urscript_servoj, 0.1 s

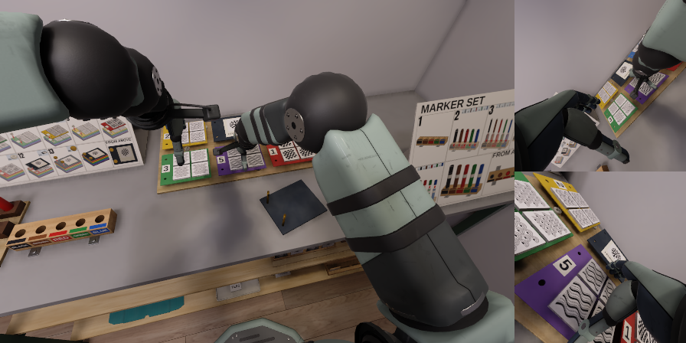R joints 123 -14 10 79 11 -7 12, 638 -73 836, 0 0 -100, 100 0 0, 81, tips 12 -27 93, 18 105 94, 3 105 95, -11 105 92. L joints 158 13 53 110 53 -19 3, 476 61 1069, 0 0 -100, -100 0 0, 81, tips 13 10 103, 18 -89 104, 3 -89 105, -11 -90 102. Torso joints 646. Base. Camera 130 -16 1374, 62 -13 -77, -21 -98 0
servoj([2.1483, -0.2390, 0.1702, 1.3855, 0.1874, -0.1165, 0.2032]) # right
rq_move(0) # right
set_thumb([0.012, -0.027, 0.093]) # right
set_index([0.018, 0.105, 0.094]) # right
set_middle([0.003, 0.105, 0.095]) # right
set_ring([-0.011, 0.105, 0.092]) # right
servoj([2.7558, 0.2231, 0.9283, 1.9128, 0.9279, -0.3348, 0.0558]) # left
rq_move(0) # left
set_thumb([0.013, 0.010, 0.103]) # left
set_index([0.018, -0.089, 0.104]) # left
set_middle([0.003, -0.089, 0.105]) # left
set_ring([-0.011, -0.090, 0.102]) # left
set_torso([0.646])
set_base([0.000, 0.000, 0.0000])

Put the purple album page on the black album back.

servoj([2.1328, -0.2397, 0.1671, 1.3802, 0.1881, -0.1065, 0.2036]) # right
set_thumb([0.012, -0.026, 0.094]) # right
set_middle([0.003, 0.105, 0.096]) # right
set_ring([-0.011, 0.105, 0.093]) # right
